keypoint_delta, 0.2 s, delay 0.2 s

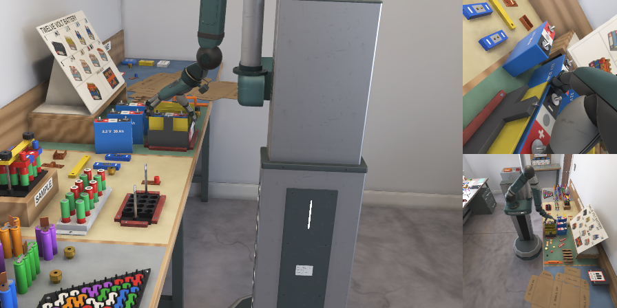R -167 519 1567, 0 98 21, -100 -1 3, 96, tips 16 -25 116, 21 119 116, 4 119 118. Base. Camera 1431, 1 37 93, 100 -4 0

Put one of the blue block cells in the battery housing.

R499489500501500500501500500t500507504i500499501m500488507 B500500500
